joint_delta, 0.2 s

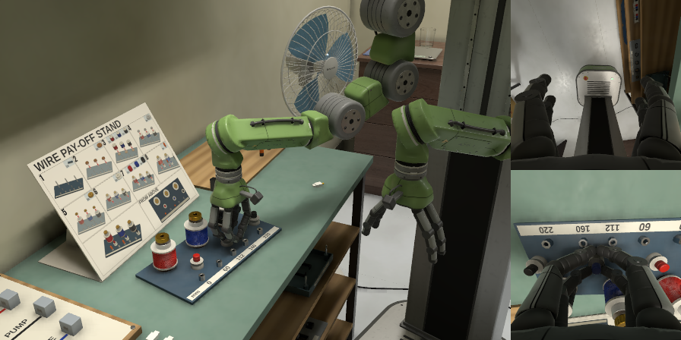R joints 18 -5 60 46 43 -124 19, 511 -336 44, 0 0 -100, 99 11 0, 0, tips 18 -6 146, 18 8 146, -18 15 147, -18 -13 147. L joints -28 -42 96 54 128 138 -114, 387 35 125, 0 0 -100, 0 -100 0, 126, tips 18 74 147, 18 -74 147, -18 -74 147, -18 74 147. Torso joints 707. Base. Camera 1255 439 748, -65 -61 -45, -67 74 -3

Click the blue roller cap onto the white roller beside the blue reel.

R500500500500501500500519t500488501i500510501m500503500r500495500 B500500500
